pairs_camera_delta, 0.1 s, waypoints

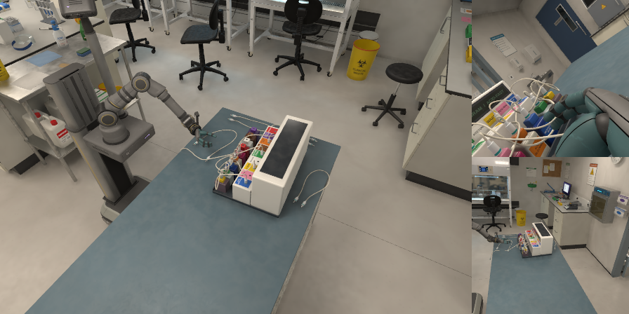R -122 -88 1479, 95 26 -18, -31 69 -66, 49, tips 12 9 104, 20 70 105, 5 71 105. Base. Camera 1977, -1 -69 -72

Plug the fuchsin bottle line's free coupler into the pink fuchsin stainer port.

position x=-70 y=-36 z=+35 rotation rx=+0.7 ry=+0.1 rz=+2.5 grip=-1 thumb thumb_x=+0 thumb_y=+0 thumb_z=+0 index index_x=+0 index_y=+0 index_z=+0 middle middle_x=+0 middle_y=+0 middle_z=+0 | base forward=+0 left=+0 turn_left=+0.0
